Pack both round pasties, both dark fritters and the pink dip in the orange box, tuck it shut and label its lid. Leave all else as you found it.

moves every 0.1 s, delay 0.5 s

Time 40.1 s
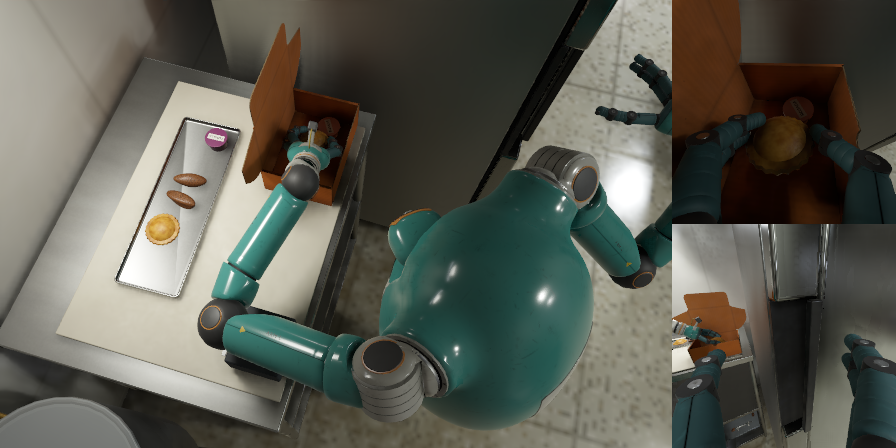C567 R645725416423507564564500577126t500425646i512574647m488574647e659777341 L491775418509559580598511482057t500537645i512472646m488454647e453751304

L500503500493500501500t500498500m500503500
Lt500501500i500499500m500499500
L500500499t500507500i500494500m500492500
Lt500508500i500493500m500491500
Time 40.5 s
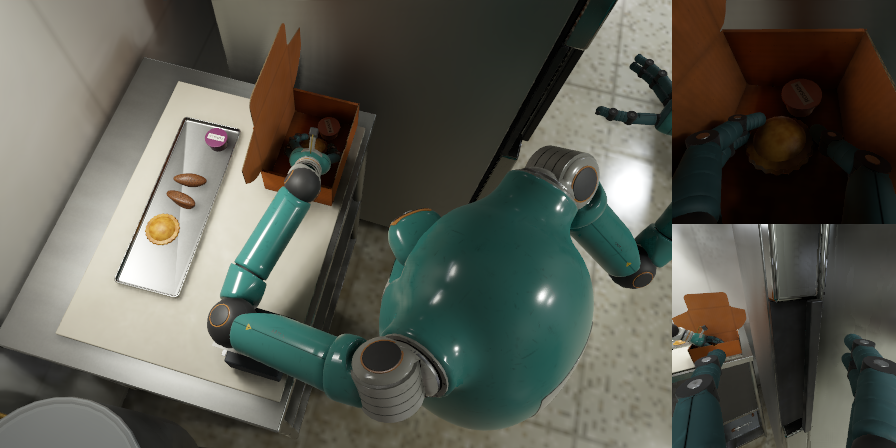C567 R645725416423507564564500577126t500425646i512574647m488574647e659777341 L491785419507563577598510482057t500537645i512472646m488454647e456755306

Lt500512500i500482501m500489500
Li500484501m500494500
Lt500508500m500499500
Lt500505500m500504500
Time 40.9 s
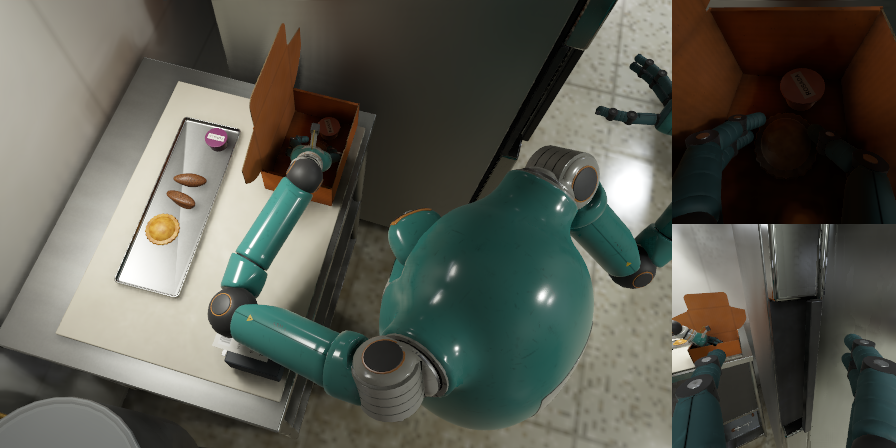C567 R645725416423507564564500577126t500425646i512574647m488574647e659777341 L491787419506570571598510482053t500535645i512472646m488457647e456752310

Lt500504500m500506500
hold
Li500499500
hold
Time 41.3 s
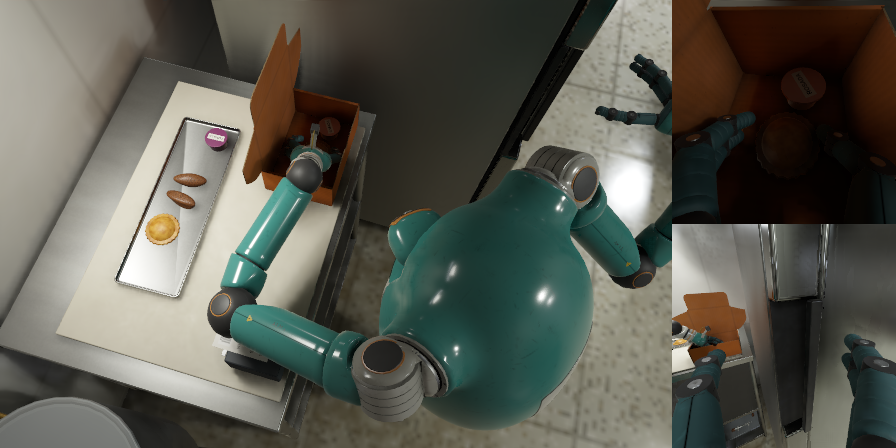C567 R645725416423507564564500577126t500425646i512574647m488574647e659777341 L491787419506570571598510482078t500546645i512458647m488446647e456752310

Lt500499500
L500500500
hold
Lt500499500
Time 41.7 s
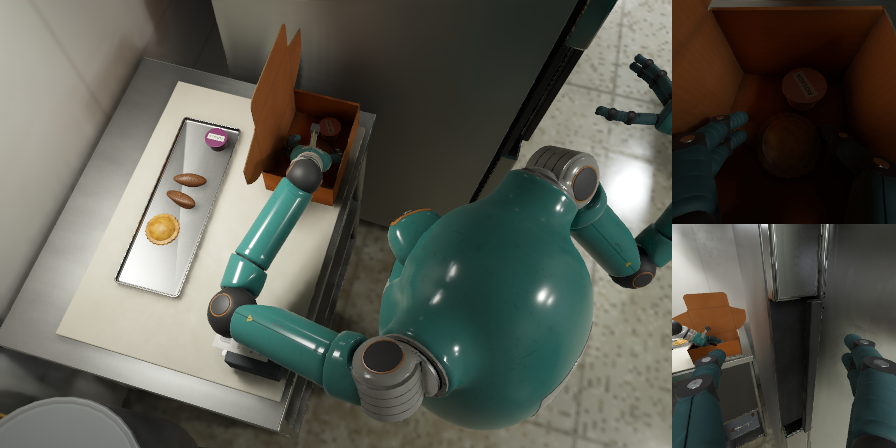C567 R645725416423507564564500577126t500425646i512574647m488574647e659777341 L491787419506570571598510482082t500551645i512453647m488451647e456752310

L500500501t500499500
hold
Lt500499500
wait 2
L500490499
L499479496e494486499
L498469492e491480496
L497464486501499500500t500502500i500497500m500498500e489480491
L495467473502499501500
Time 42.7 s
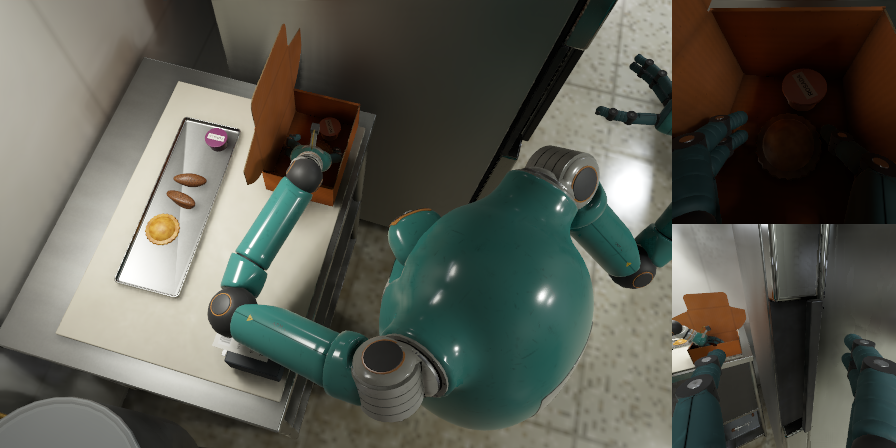C567 R645725416423507564564500577126t500425646i512574647m488574647e659777341 L491787419506570571598510482081t500550645i512452647m488451647e456752310

L493474461503499502500
L492480454504499503500
L491484452504498504500
L491485452504498503500
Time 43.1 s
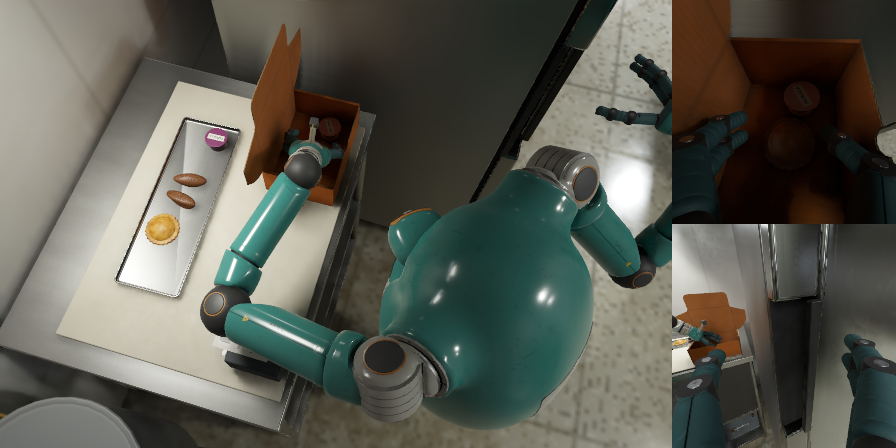C567 R645725416423507564564500577126t500425646i512574647m488574647e659777341 L490776417506570572598510482081t500549645i512452647m488451647e454747309

L489486452504499503500e492488447
L485490452505500501500e496485437
L479495454505502499500
L471503459506504497500
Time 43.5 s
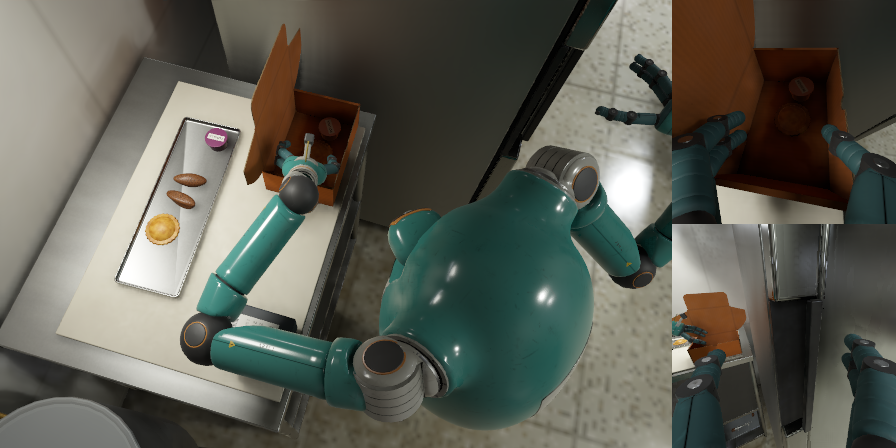C567 R645725416423507564564500577126t500425646i512574647m488574647e659777341 L487765399502566575598515485084t500551645i512450647m488450647e447743296

L466510466506506495500
L467514477505506494500
L470515488504506494500
L471517493504506494500e506496487
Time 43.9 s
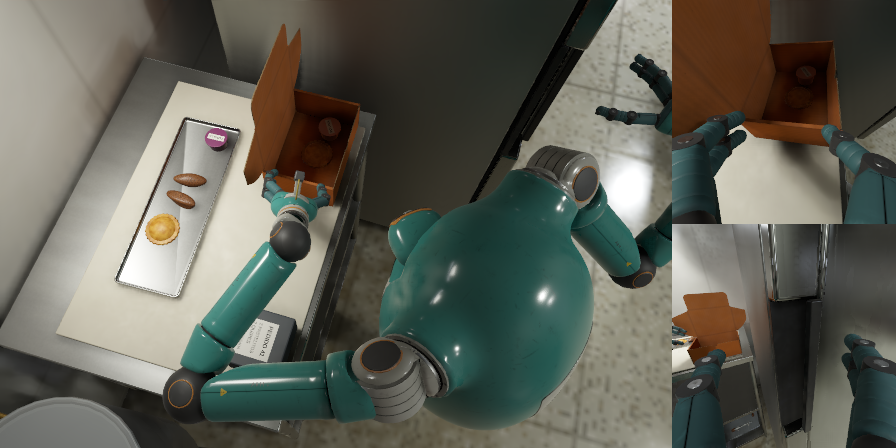C567 R645725416423507564564500577126t500425646i512574647m488574647e659777341 L481760378499560580597519487084t500551645i512450647m488450647e444738272

L470518496504505494500e505512493
L470520498504506494500e504527499
L464522498504506494500e505540504
L458523498505505493500e506546509
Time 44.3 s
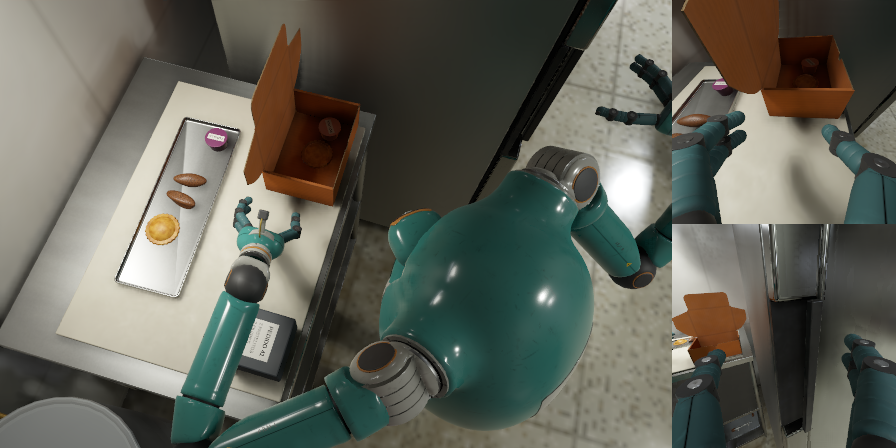C567 R645725416423507564564500577126t500425646i512574647m488574647e659777341 L468764365510554584597513480084t500551645i512450647m488450647e449730244

L454520498507503494500e506540513
L452516499507499497500e505531514
L452508499506492500500e504520510
L454503499506487502500e503512504
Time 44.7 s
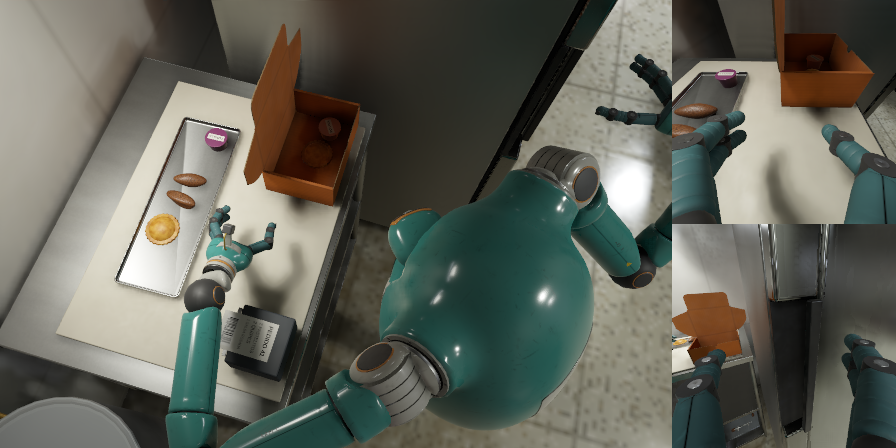C567 R645725416423507564564500577126t500425646i512574647m488574647e659777341 L454773364523548585596505472084t500551645i512450647m488450647e451734240

L458496499506485505500
L463494500505483506500
L465494502505483506500
L467499504504484505500
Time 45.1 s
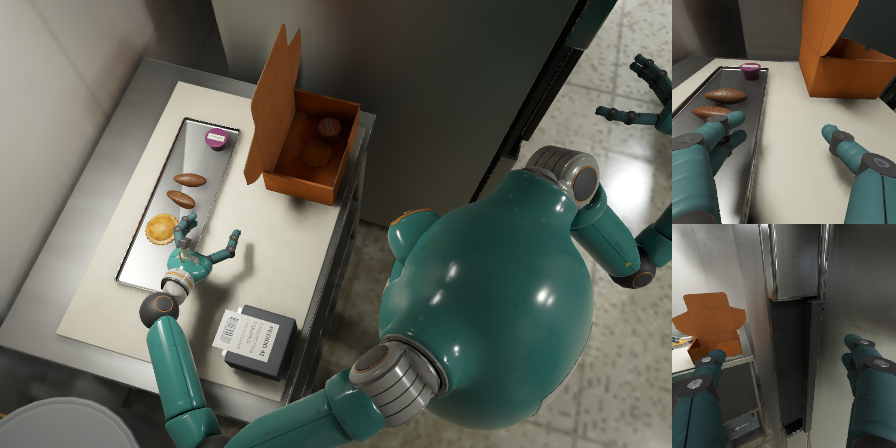C567 R645725416423507564564500577126t500425646i512574647m488574647e659777341 L434780363527537589596500471084t500551645i512450647m488450647e454751245

L477507508503489503500
L488513510501495502500
L496510507
hold
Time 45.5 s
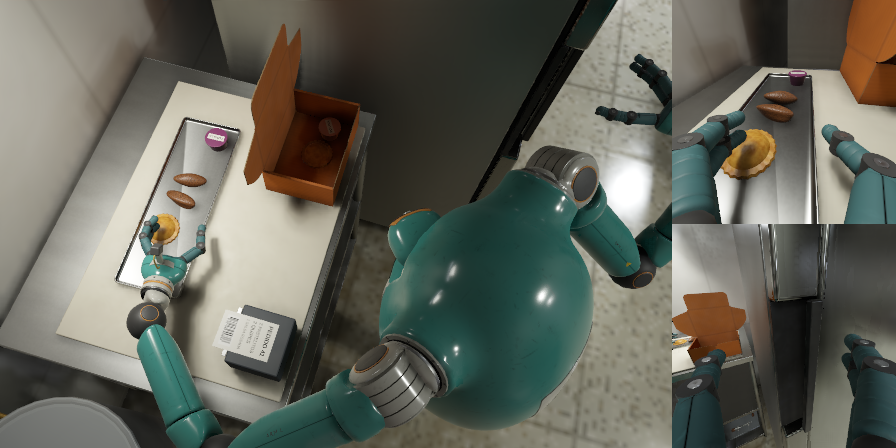C567 R645725416423507564564500577126t500425646i512574647m488574647e659777341 L415778363503530595599508494084t500551645i512450647m488450647e455755246

hold
hold
hold
Le497491499
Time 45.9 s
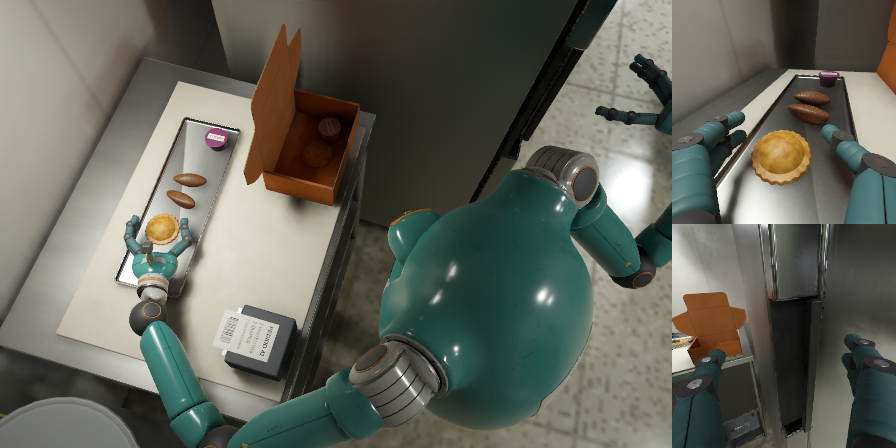C567 R645725416423507564564500577126t500425646i512574647m488574647e659777341 L406782367490527596599512507084t500551645i512450647m488450647e455759249

Le493484498
Le493483498
Le493485499
L499499500e494484499
Le495486500
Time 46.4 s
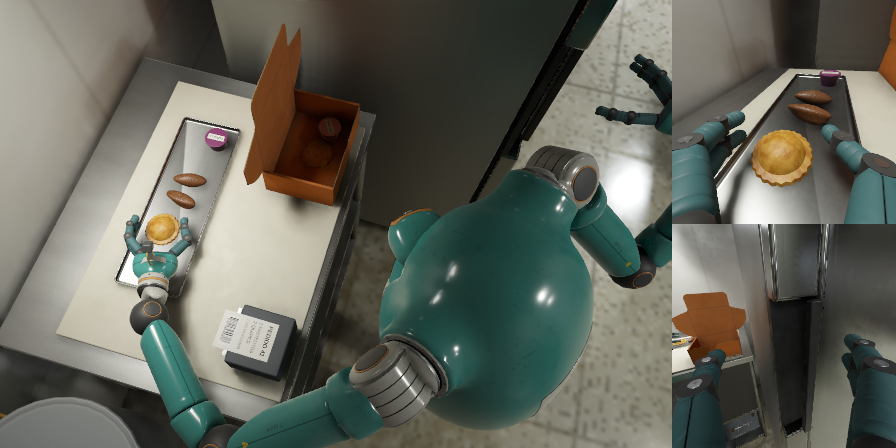C567 R645725416423507564564500577126t500425646i512574647m488574647e659777341 L406782367490527596599512507084t500551645i512450647m488450647e455759250

Le495486500
L500501499e496487501
Le497492500
L500499500
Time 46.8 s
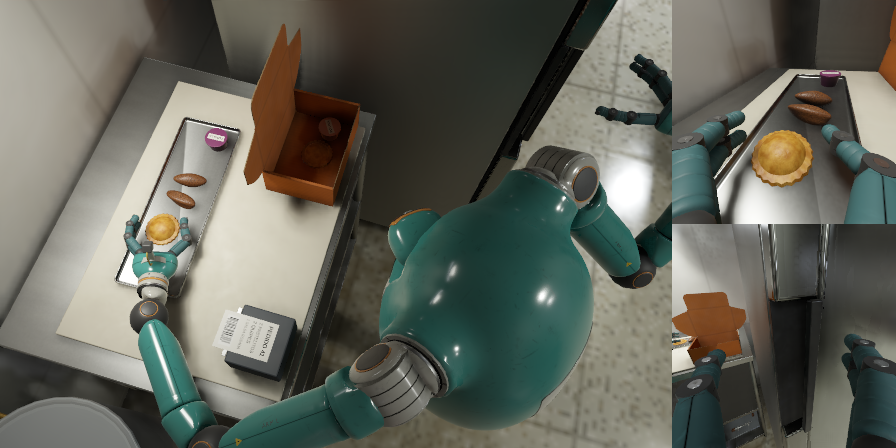C567 R645725416423507564564500577126t500425646i512574647m488574647e659777341 L406781367490527596599513507084t500551645i512450647m488450647e453752249

hold
hold
hold
L500501500
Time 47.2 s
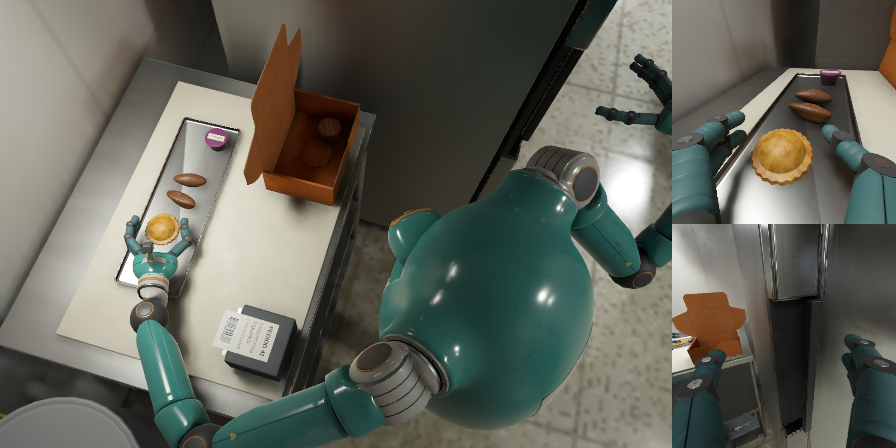C567 R645725416423507564564500577126t500425646i512574647m488574647e659777341 L406781367489526596599513507084t500551645i512450647m488450647e450746250

L500506500501500500500
L499510499
L499513499501500500500
L499512500502500500500
L500514500502500499500
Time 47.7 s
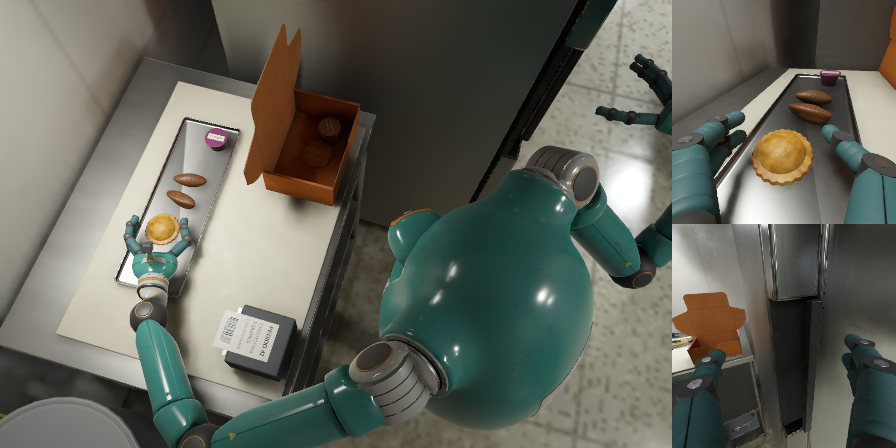C567 R645725416423507564564500577126t500425646i512574647m488574647e659777341 L406781367490526596599513507084t500551645i512450647m488450647e450746250

L499512499
L499510499501500500500
L499510499
Lt500501500
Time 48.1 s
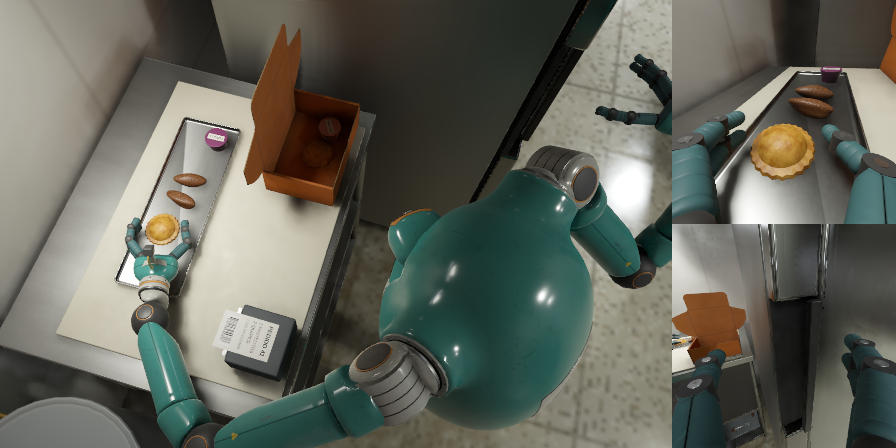C567 R645725416423507564564500577126t500425646i512574647m488574647e659777341 L406785366490525596599513507084t500551645i512450647m488450647e451750250

hold
Lm500498499
hold
Lt500502500
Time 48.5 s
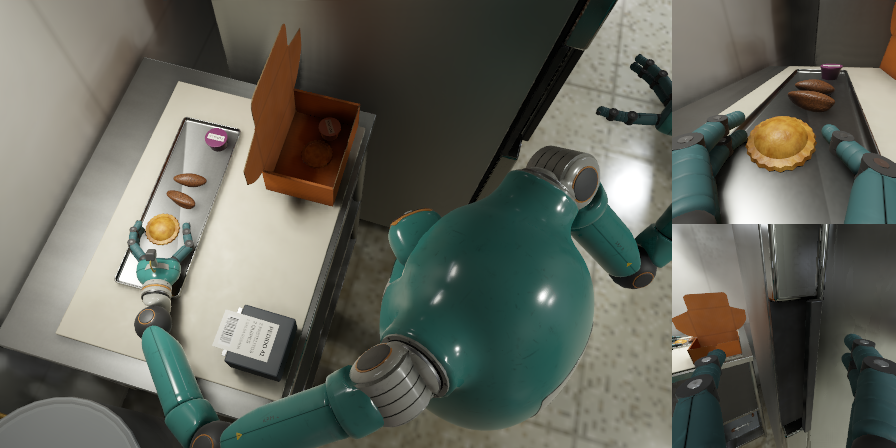C567 R645725416423507564564500577126t500425646i512574647m488574647e659777341 L406788366490522597599512508084t500551645i512450647m488451647e453755251

hold
Lt500497500i500504500m500504500
L498508499t500488500i500512500m500512500
Lm500513500
L497507499i500512500
Lt500494500i500505500m500511500
Lt500501500i500501500m500501500
Lt500497500i500501500m500503500
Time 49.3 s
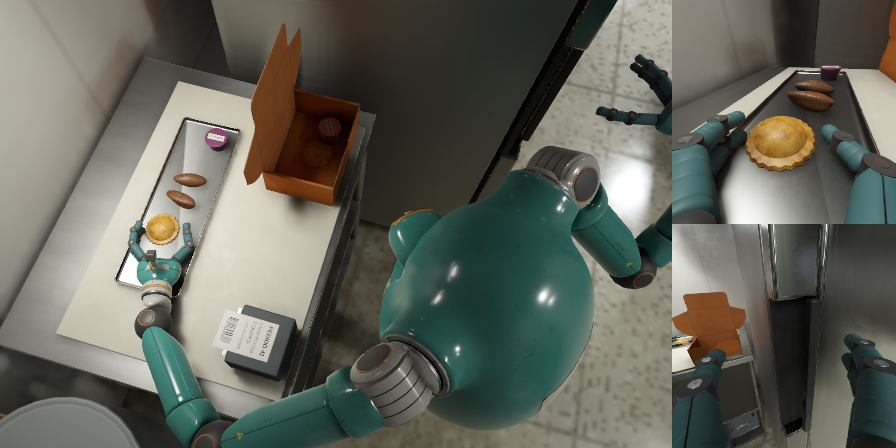C567 R645725416423507564564500577126t500425646i512574647m488574647e659777341 L406788366490521597599511507083t500551645i512450647m488451646e453755252

L499507499498500501500t500493500i500503500m500505500
L499507499498500502500t500492499i500504499
Lt500491499i500505499m500508500
Lt500491499i500504499
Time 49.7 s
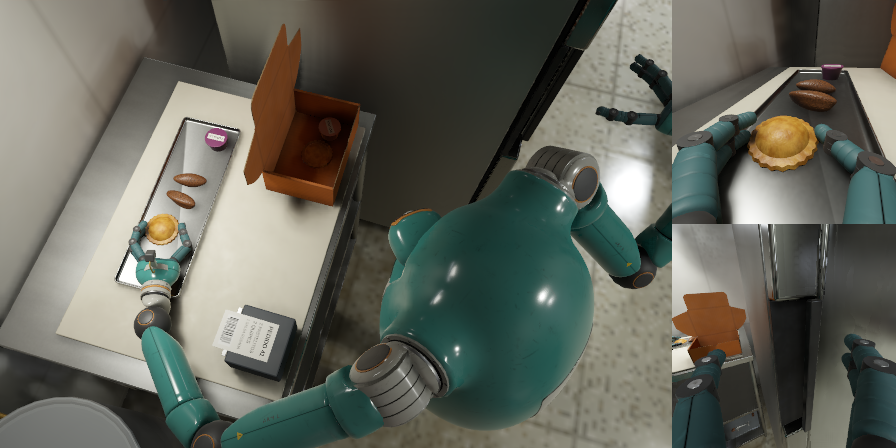C567 R645725416423507564564500577126t500425646i512574647m488574647e659777341 L405788366490522597599512508066t500543646i512463647m488455647e453755252

Li500503500m500509500
Lt500491499i500502500
L499500500500500500500i500502500m500509499
L499495500499500501500
L500487499498500502500t500491499m500510499e499492495
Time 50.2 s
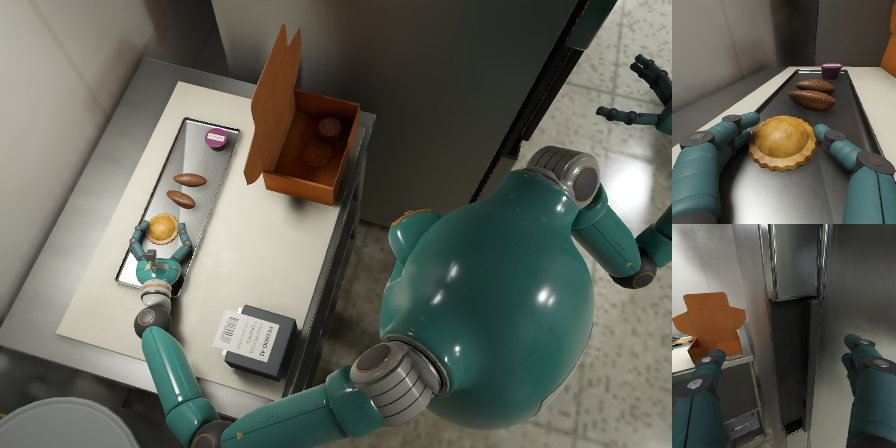C567 R645725416423507564564500577126t500425646i512574647m488574647e659777341 L405788366490522597599513507063t500541645i512466646m488455647e453755252

L503477497498502502500e498488492
L506474494498506503500e497485491
L508482490496511504500e498489494
L509489487494515505500e500495497
L510497485493517506500e500500500
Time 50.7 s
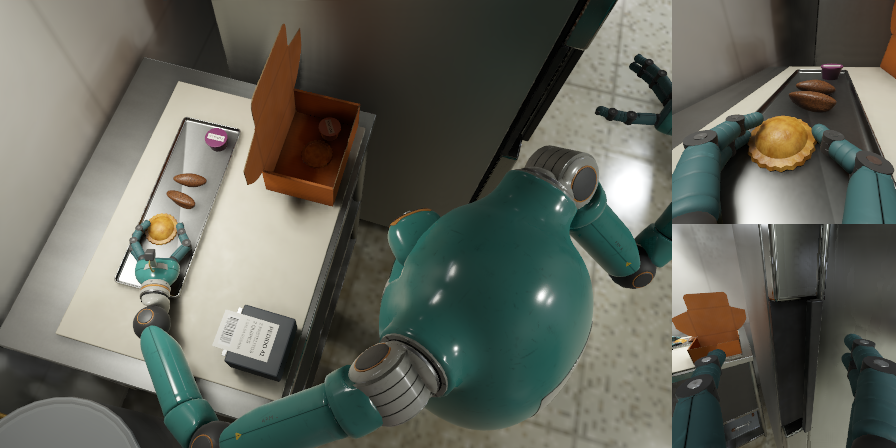C567 R645725416423507564564500577126t500425646i512574647m488574647e659777341 L405787366490523597599513507060t500539645i512470646m488455646e453754251

L511501485493517506500e499498502
L511500485493516506500e497493503
L512497485492516506500e495488502
L519498487491515506500e495484498
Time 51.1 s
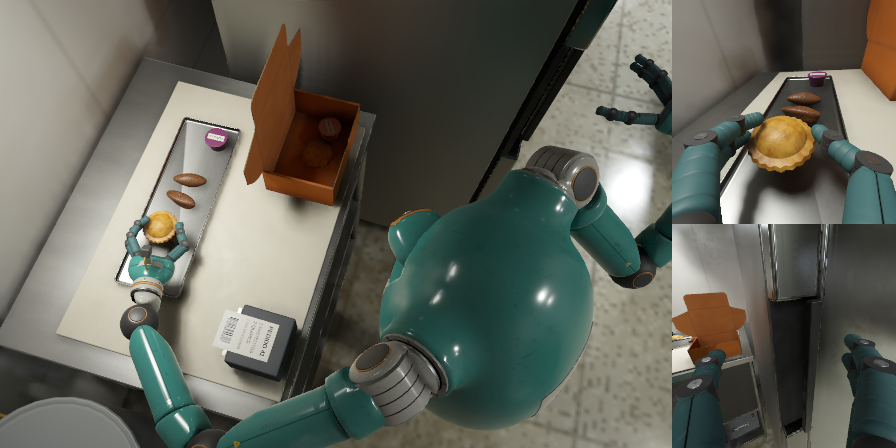C567 R645725416423506564564500577126t500425646i512574647m488574647e659777341 L408778363500527596598519495059t500539645i512470646m488455646e452749248

L526496489489513508500
L536489494487508509500
L546487500486501509500
L548486506487494509500
